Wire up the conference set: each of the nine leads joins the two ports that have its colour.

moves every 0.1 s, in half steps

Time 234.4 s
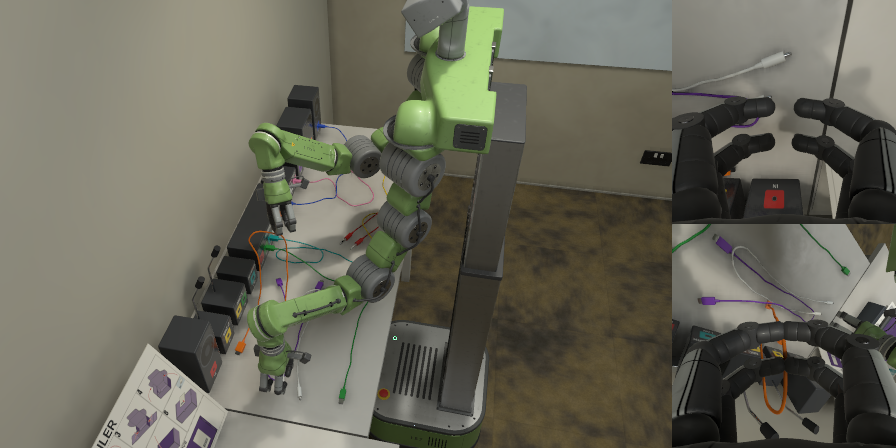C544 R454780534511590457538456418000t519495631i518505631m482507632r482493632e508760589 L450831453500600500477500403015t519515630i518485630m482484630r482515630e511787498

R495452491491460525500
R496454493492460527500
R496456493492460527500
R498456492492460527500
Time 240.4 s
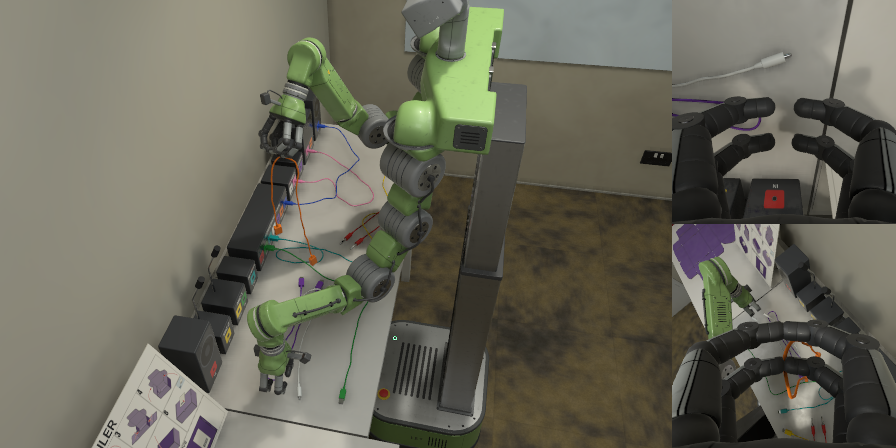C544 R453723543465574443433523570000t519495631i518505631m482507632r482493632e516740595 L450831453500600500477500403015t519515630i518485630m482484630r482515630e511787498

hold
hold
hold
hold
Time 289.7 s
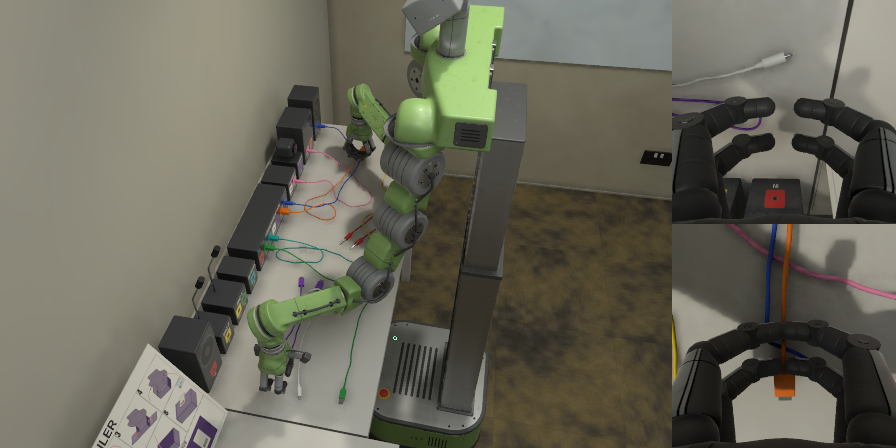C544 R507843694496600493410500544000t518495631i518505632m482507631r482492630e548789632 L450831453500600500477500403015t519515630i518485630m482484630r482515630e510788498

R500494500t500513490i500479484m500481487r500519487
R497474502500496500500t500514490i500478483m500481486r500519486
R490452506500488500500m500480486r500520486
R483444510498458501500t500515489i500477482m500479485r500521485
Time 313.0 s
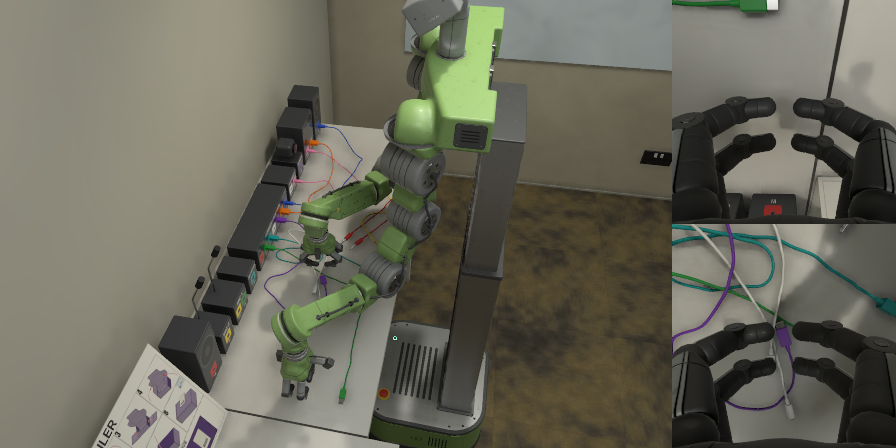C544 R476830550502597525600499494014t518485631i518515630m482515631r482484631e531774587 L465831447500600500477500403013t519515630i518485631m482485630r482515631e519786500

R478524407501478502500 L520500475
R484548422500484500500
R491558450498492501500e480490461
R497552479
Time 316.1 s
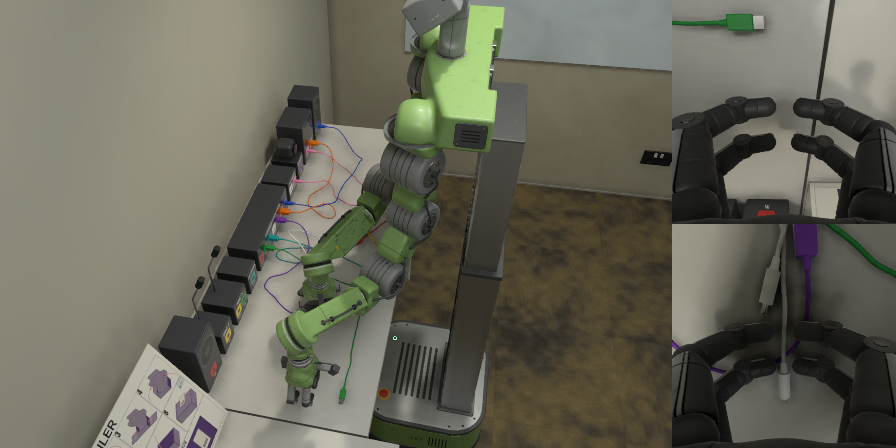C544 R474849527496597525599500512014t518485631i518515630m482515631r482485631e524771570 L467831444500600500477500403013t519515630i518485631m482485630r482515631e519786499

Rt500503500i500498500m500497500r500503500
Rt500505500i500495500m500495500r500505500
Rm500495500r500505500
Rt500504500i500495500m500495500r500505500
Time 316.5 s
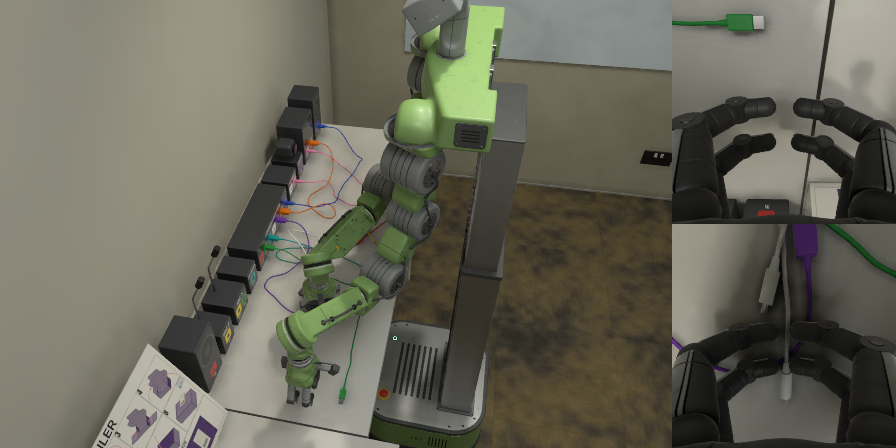C544 R474849527496597525599500512006t518489631i518511630m482511631r482488631e524771570 L468831444500600500477500403013t519515630i518485631m482485630r482515631e519786499

Rt500503500i500495500m500495500r500505500
Rt500503500i500495500m500495500r500505500
Rt500504500i500495500m500501500r500505500
Rt500504500i500495500r500501499
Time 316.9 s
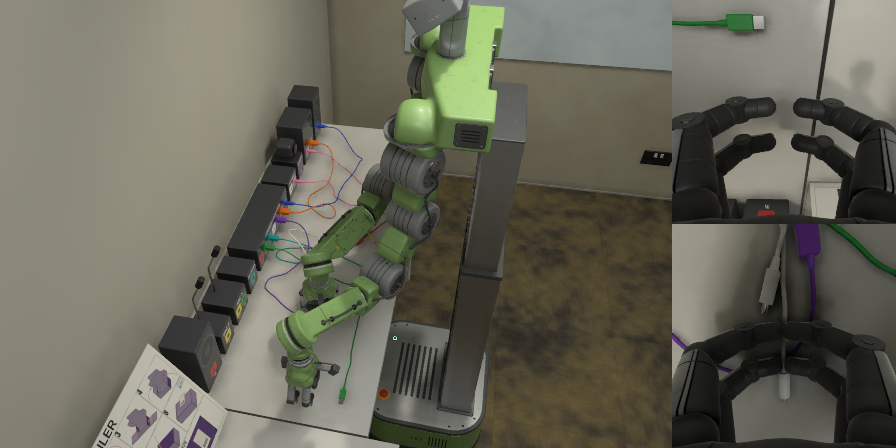C544 R474849527496597525599501512000t518492631i518507631m482508631r482491631e524771570 L468831444500600500477500403013t519515630i518485631m482485630r482515631e519786499

Rt500504500i500495500
Rt500505499i500494499
Rt500506499
Rt500503498i500495497m500497499r500503499
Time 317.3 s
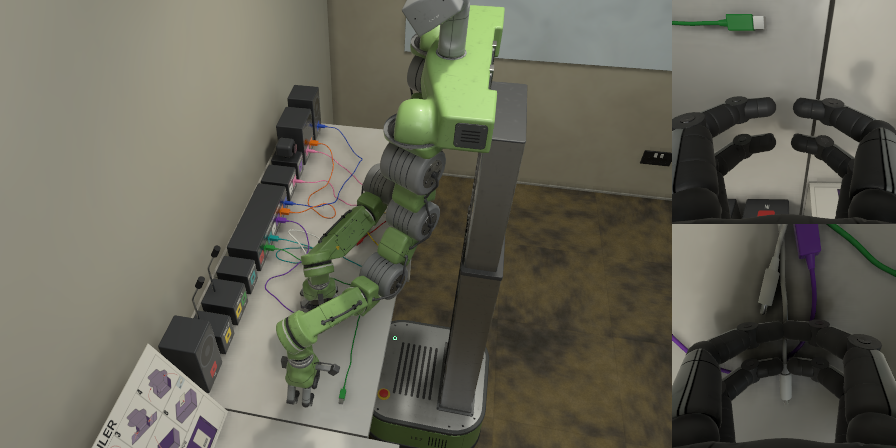C544 R474849527497597525599500512000t518494632i518506633m482510631r482491631e524771570 L468831444500600500477500403013t519515630i518485631m482485630r482515631e519786499

Rt500505496i500491494m500493497r500506497
Rt500505495r500507497
R501496502
R501490502i500491495m500494497
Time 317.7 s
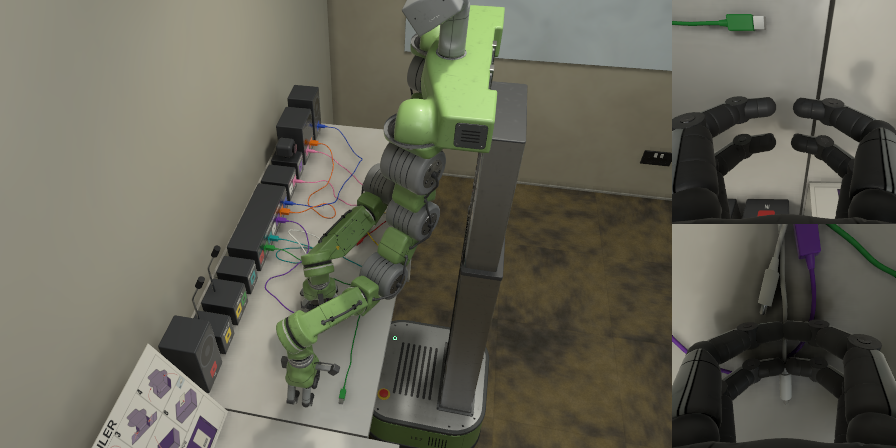C544 R474849528497597525599500512000t518494632i518506632m482508630r482492630e524771570 L468831444500600500477500403013t519515630i518485631m482485630r482515631e519786499

R501480502t500506496i500490494m500493496r500507496
R503470501i500489494m500492496
R503466501t500507495i500489493m500492495r500508495
R503476501t500508495i500488493m500491495r500509495
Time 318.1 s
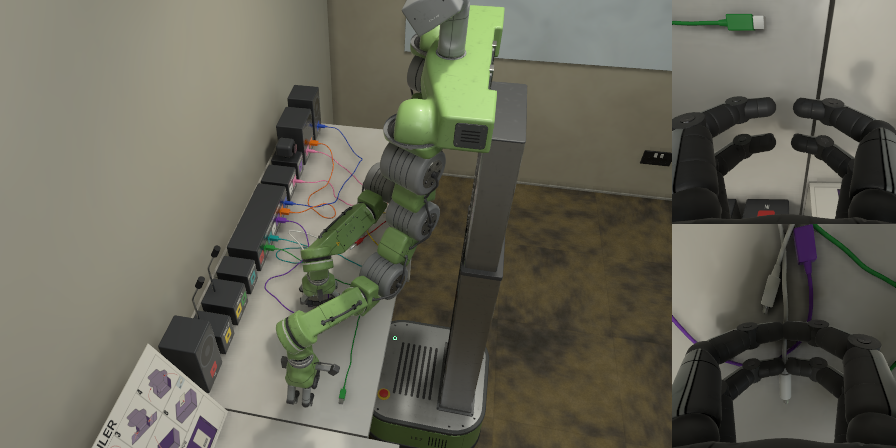C544 R474843527496597525599501512000t518494632i518505632m482508631r482493630e525770571 L467831444500600500477500403013t519515630i518485631m482485630r482515631e519786499

R504490503i500487492m500490494r500510494
Rt500509494i500486491m500489493r500511493
hold
R501496502t500510493i500485490m500488492r500512492
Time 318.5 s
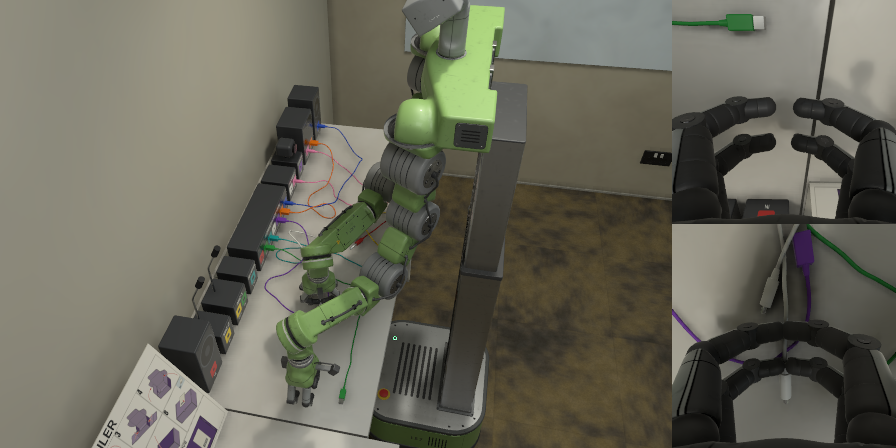C544 R474842528496597525599500512000t518495631i518505632m482508631r482493630e525770571 L468831444500600500477500403013t519515630i518485631m482485630r482515631e519786499

R501474511i500484489m500487492r500513492
R501450522500504500500t500511493i500483489m500486492r500514492
R503442551500518500500t500511492i500483488m500485491r500514491
R503452583502532499500t500512492i500482488m500485490r500515490
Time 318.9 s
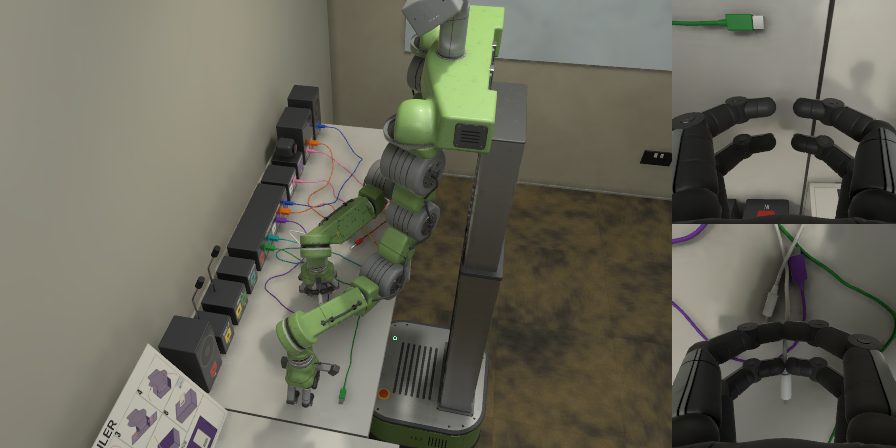C544 R474834533498597525600501507000t518495631i518505632m482508631r482493631e526770575 L468831444500600500477500403013t519515630i518485631m482485630r482515631e519786499

R504472605501542497500t500512491i500481487m500484489r500516489
R503490613501546497500i500480486m500483489
R504498614502550499500t500513490i500480485m500483488r500517488
R504500614503554501500i500479484m500482487r500518487
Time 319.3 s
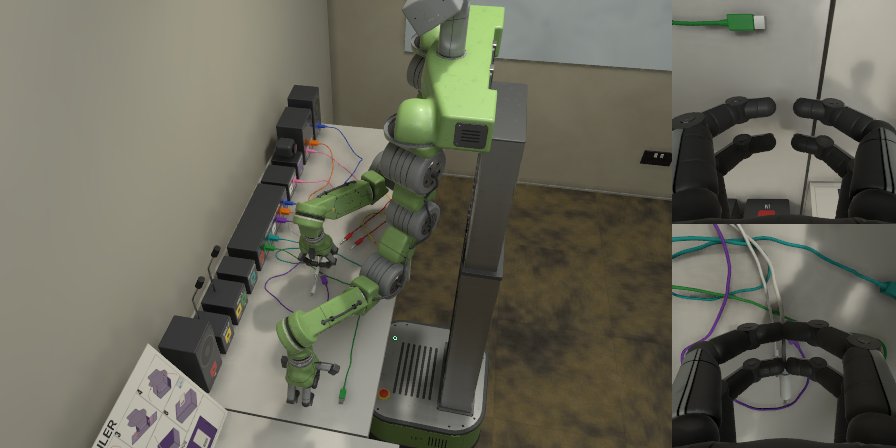C544 R475830556507597524597500474000t518495631i518505632m482508631r482493631e530774590 L467831444500600500477500403013t519515630i518485631m482485630r482515631e519786499

R505500612502556499500t501514490m500481487r500519487 L503498501
R504500610502558499500t501514489i500478483m500481486r500519486
R505500612502560499500t500515488i500477482m500480485r500520485e517500548
R505502612502560499500m500479485r500521485e518490545 Le500496500
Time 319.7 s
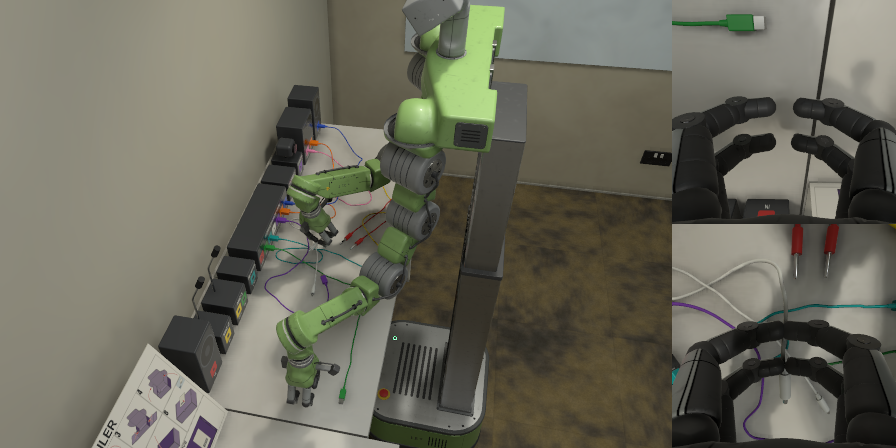C544 R476830579516597519577500436000t519495631i518505632m482508630r482493631e535775601 L468831444500600500477500403013t519515630i518485631m482485630r482515631e519786499

R504502610502560499500t500516488i500476481m500479484r500521484e517492539
R503500608503558501500t500516487i500475480m500478483r500522483e512490534 Le500502500
R502498606503558501500t500517487r500523483e509492532 Le500504500
R502500606500558500500i500474479m500477483r500523482e505500529
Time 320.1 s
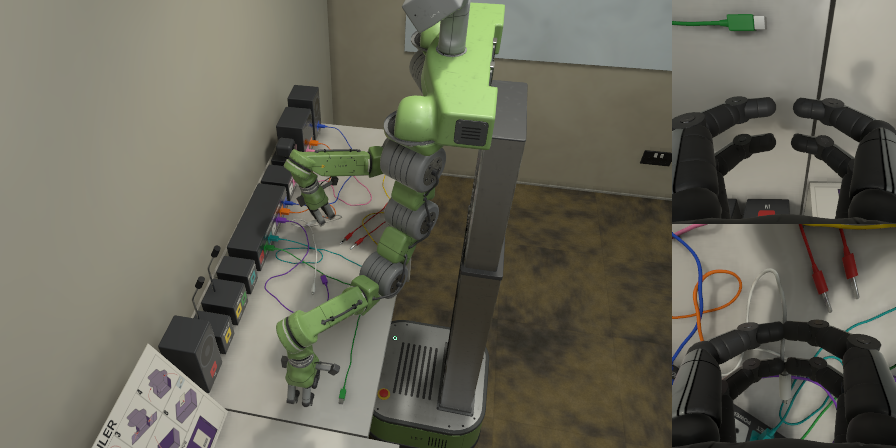C544 R477830602523597510542500409000t518495631i518505632m482508630r482493631e538773609 L468831444500600500477500403013t519515630i518485631m482485630r482515631e519786499

R499500606500554500500t500518486i500473478m500476482r500524481e499504528
R498498607503552501500i500473477m500476481e492498527
R498500607503550501500e488488527 Le500500500
R496502608503546501500
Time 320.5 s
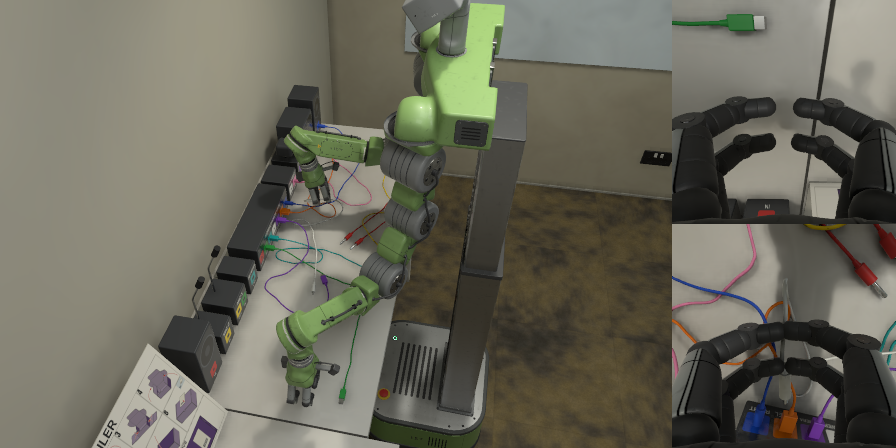C544 R476830622525597501507499400000t518495631i518505632m482508630r482493631e537773615 L468831444500600500477500403013t519515630i518485631m482485630r482515631e519786499

R486516597503542501500
R473532584502536499500
R467544555500520500500
R466546526501506502500
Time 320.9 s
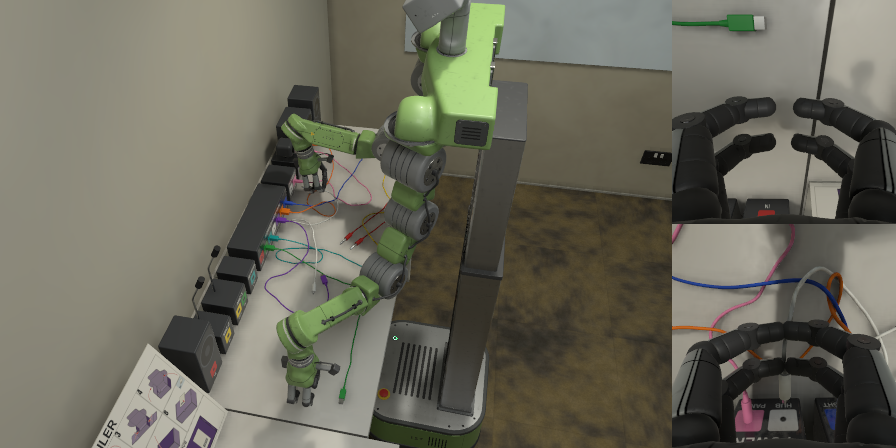C544 R472835641525597494478500402000t518495631i518505632m482508630r482493631e529775622 L468831444500600500477500403013t519515630i518485631m482485630r482515631e519786499

R479530507
hold
hold
R503498498501500502500
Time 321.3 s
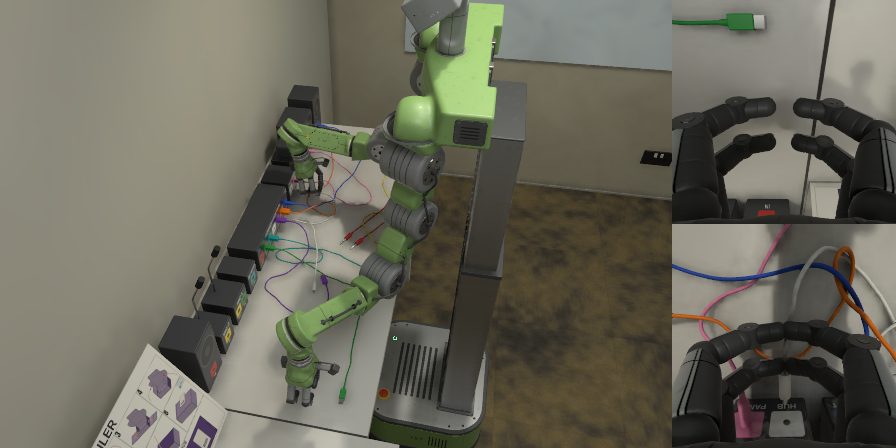C544 R468840643524597494477500403000t518495631i518505632m482508630r482493631e527776623 L468831444500600500477500403013t519515630i518485631m482485630r482515631e519786499

hold
hold
hold
hold
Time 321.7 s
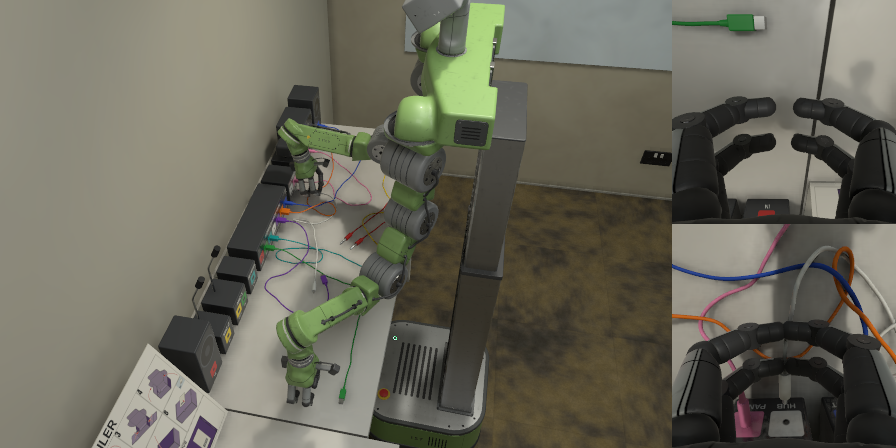C544 R468840643524597494477500403000t518495631i518505632m482508630r482493631e527776623 L468831444500600500477500403013t519515630i518485631m482485630r482515631e519786499

R489496504501498502500
R476492506499496503500
R476494506
R485502506
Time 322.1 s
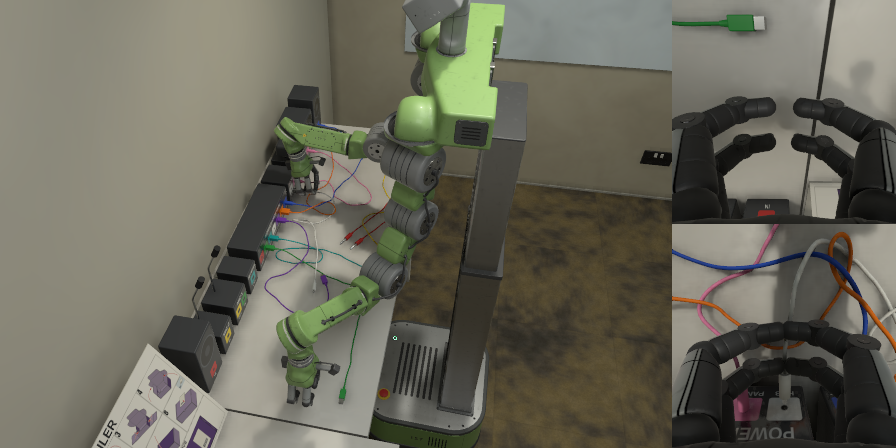C544 R465839643523597495479500402000t518495631i518505632m482508630r482493631e523775624 L468831444500600500477500403013t519515630i518485631m482485630r482515631e519786499

R490506506
R491506505
R492502502
R488496502
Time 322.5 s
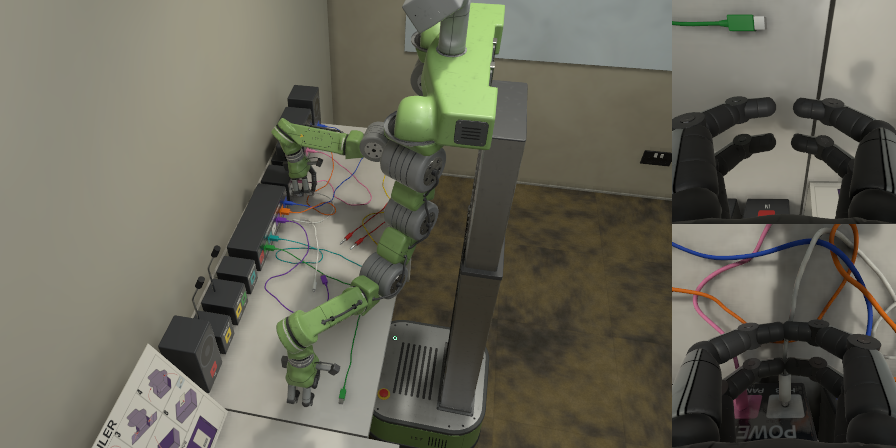C544 R463841644523597494479500402000t518495631i518505632m482508630r482493631e521775625 L468831444500600500477500403013t519515630i518485631m482485630r482515631e519786499

R487496505
R485494506
hold
hold
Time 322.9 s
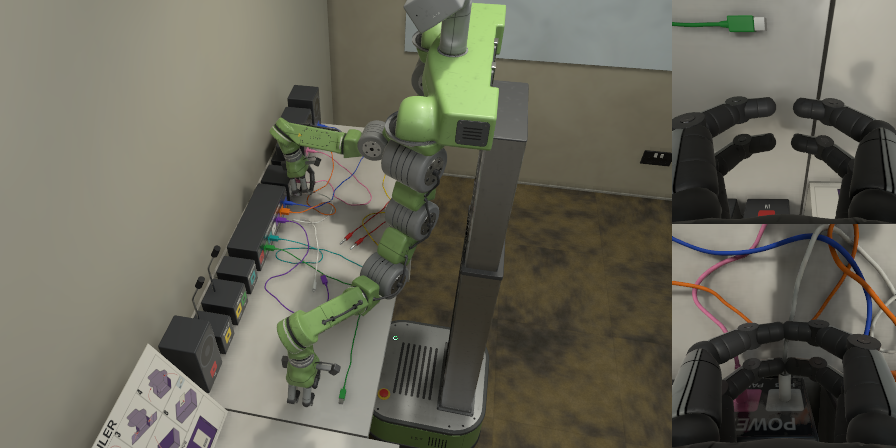C544 R461840644523597494478499402000t518495631i518505632m482508630r482493631e519774625 L468831444500600500477500403013t519515630i518485631m482485630r482515631e519786499

hold
hold
R487492505
R479490507
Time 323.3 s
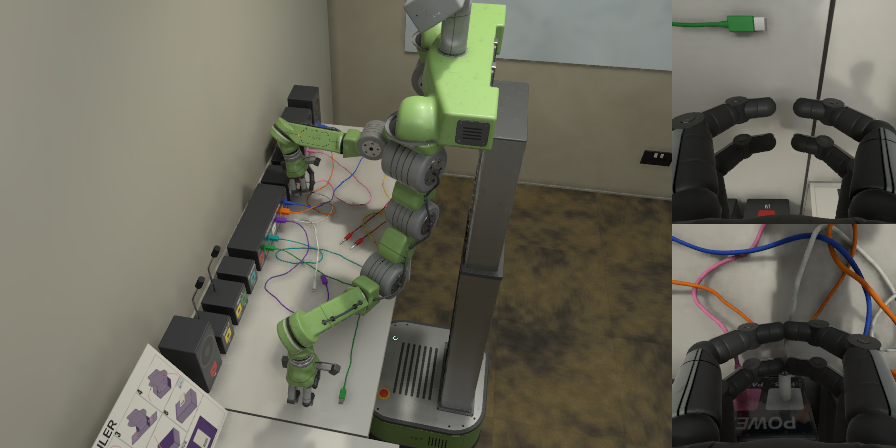C544 R461840644524597494478499402000t518495631i518505632m482508630r482493631e519774625 L468831444500600500477500403013t519515630i518485631m482485630r482515631e519786499

R471488509
R466488510
R468490509r500525480
R476490506m500475480r500525479
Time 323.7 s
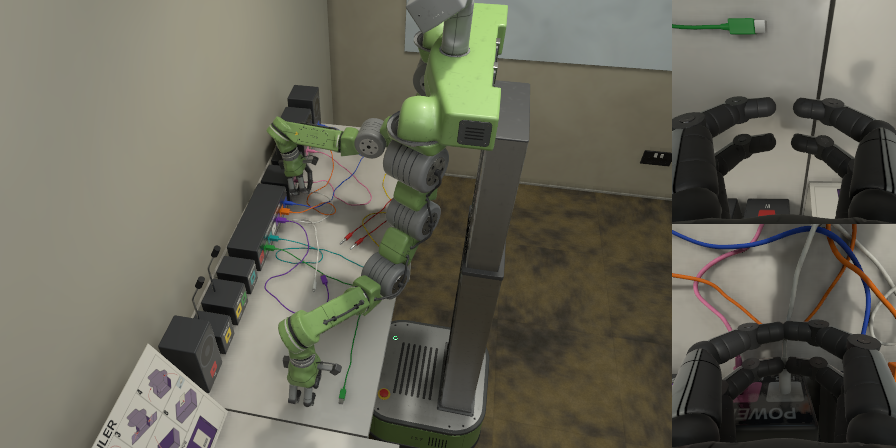C544 R459840645524597494478499402000t518495631i518505632m482509631r482492632e516772626 L468831444500600500477500403013t519515630i518485631m482485630r482515631e519786499

R482494505
R490498503
R495498503t500516487i500475480m500477482r500524481
R498500501t500512490i500480485m500482487r500519486
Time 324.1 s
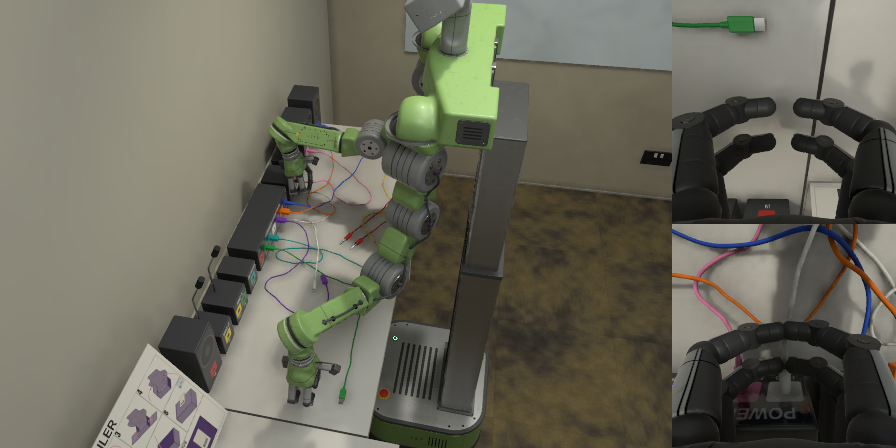C544 R459840645523597494478500402000t518495631i518505632m482509631r482492632e518773626 L468831444500600500477500403013t519515630i518485631m482485630r482515631e519786499

R498500501t500508493i500486490m500488491r500513491
Rt501503497i500493495m500494496r500507496
Rt501501498i500496497m500497498r500504497
Rt500501498i500497497
Rt500501498
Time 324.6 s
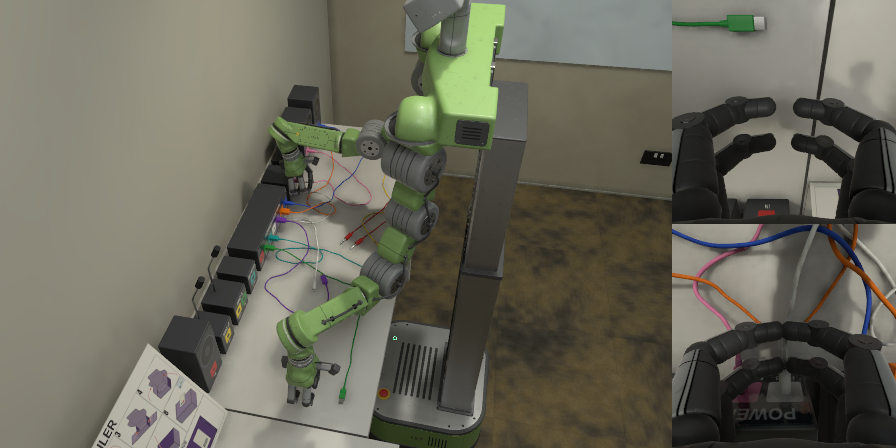C544 R459840645523597495478500402000t519493631i518505631m482509631r482492631e518773626 L468831444500600500477500403013t519515630i518485631m482485630r482515631e519786499

Rt500498499i500501498m500499498r500502498
Rt500493500i500508500m500502499r500498499
Rt500490500i500512500m500505500r500495499
Rm500505500r500494500
Rt500496500i500506500m500505500r500494500
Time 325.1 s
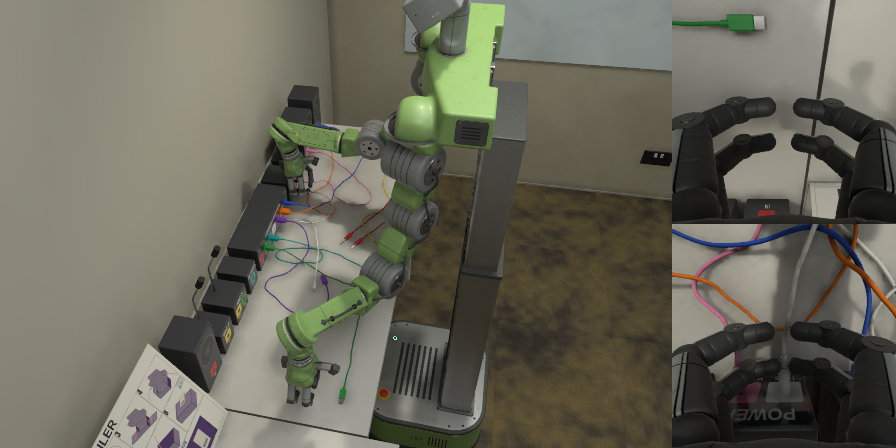C544 R459840645523597495479500402015t518484630i518515630m482512630r482488630e518773626 L468831444500600500477500403013t519515630i518485631m482485630r482515631e519786499

Rt500500501i500501500m500502500
Rt500501500r500499500
R504494500r500501500
R511474499t500501499i500499500
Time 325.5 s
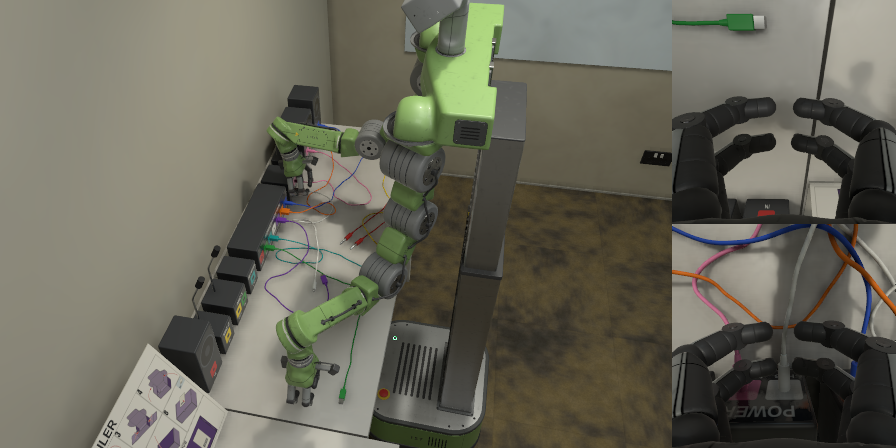C544 R459840645523597495479500402016t518484631i518516630m482515630r482485630e518773626 L467831444500600500477500403013t519515630i518485631m482485630r482515631e519786499

R518452492500496500500t500501500
R525450463497482499500
R530462431497468499500t500501500i500499500
R530478410495458498500t500501500
